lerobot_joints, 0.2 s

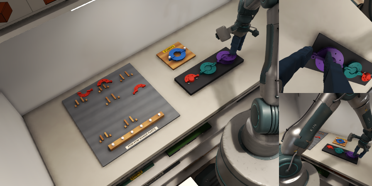R joints 41 35 102 9 51 -57, 437 -315 64, -3 19 -98, -17 97 20, 36. Torso joints 145. Base. Camera -142 602 1074, 54 -30 -78, -60 -79 -11
{"j1.pos": 41.2, "j2.pos": 35.3, "j3.pos": 102.5, "j4.pos": 9.2, "j5.pos": 51.3, "j6.pos": -57.3, "grip.pos": 40, "t1.pos": 145.4, "forward.pos": 0.0, "left.pos": 0.0, "turn_left.pos": 0.0}

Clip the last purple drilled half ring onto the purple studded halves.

{"j1.pos": 41.1, "j2.pos": 35.3, "j3.pos": 102.5, "j4.pos": 9.2, "j5.pos": 51.2, "j6.pos": -57.3, "grip.pos": 36, "t1.pos": 145.4, "forward.pos": -0.1, "left.pos": 0.0, "turn_left.pos": 0.0}
